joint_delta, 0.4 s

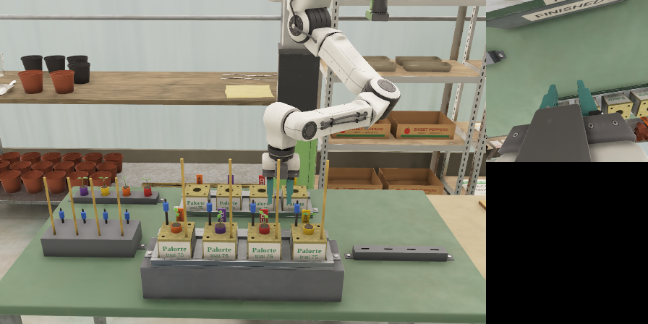R joints -39 64 88 91 -64 -93 -52, 793 -94 133, 0 0 -100, 1 -100 0, 40. Torso joints 583. Base. Camera 1905 -140 738, -91 -4 -41, -5 100 0

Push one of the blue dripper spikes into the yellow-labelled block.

R501500500499500500500500 B501433501
